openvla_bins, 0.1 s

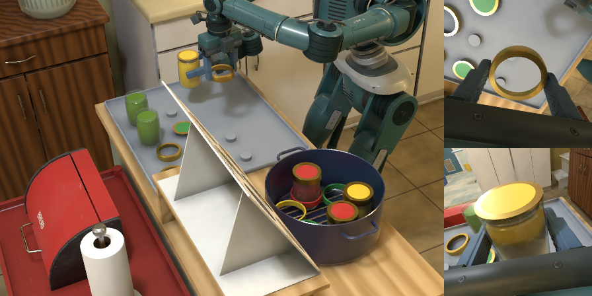R -104 -235 1981, -92 37 -11, -31 -56 77, 66. L -2 -211 1840, 4 80 60, 83 -36 43, 70. Base. Camera 1141, -5 -80 -60

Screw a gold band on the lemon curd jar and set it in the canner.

138 128 127 128 130 130 127 122 115 139 128 128 128 134 128 128 128
